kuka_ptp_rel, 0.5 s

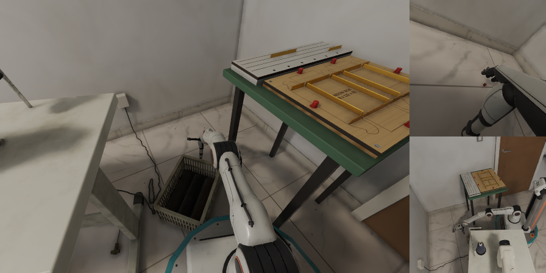R joints -2 88 43 -13 17 18, 883 50 88, -2 11 -99, 98 -18 -4, 136, tips 18 -12 176, 34 181 160, 6 191 166, -21 181 159, -44 141 149. Torso joints 21. Base. Head -8 45. Camera 23 145 1090, 70 -10 -71, -14 -99 0

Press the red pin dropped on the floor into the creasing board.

GRIP(116.3)
SET_thumb({thumb_x 0.7, thumb_y 62.5, thumb_z 1.6})
SET_index({index_x -0.7, index_y -3.9, index_z 2.5})
SET_ring({ring_x -0.6, ring_y -0.7, ring_z 0.9})
